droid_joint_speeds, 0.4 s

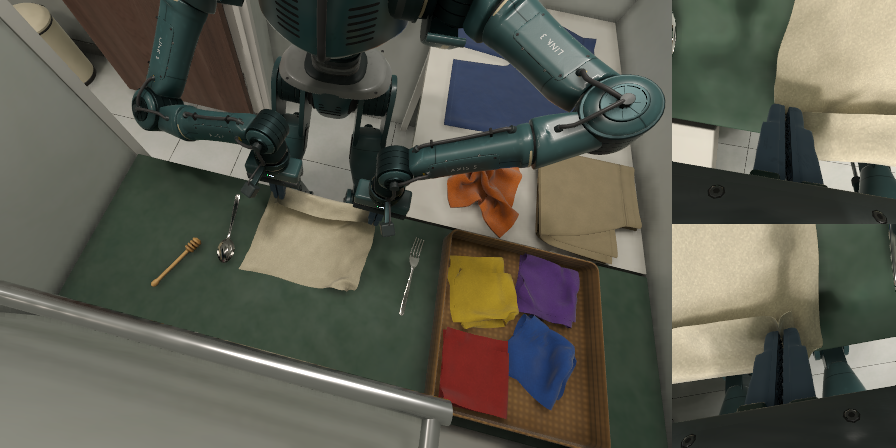R joints 38 25 -64 122 43 -110 79, 328 -70 862, 9 -1 -100, -6 -100 0, 2. L joints 95 43 -123 124 71 -63 80, 354 163 861, 7 0 -100, -9 -100 -1, 2. Torso joints 421. Base. Camera 637 89 1530, -36 -2 -93, -17 99 5

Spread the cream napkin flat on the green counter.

[0.66, 0.02, -0.10, 0.10, 0.68, -0.08, 0.37, 0.95, 0.38, 0.12, 0.20, 0.11, 0.44, -0.24, -0.17, 1.00, 0.001, 0.000, 0.000, 0.000]
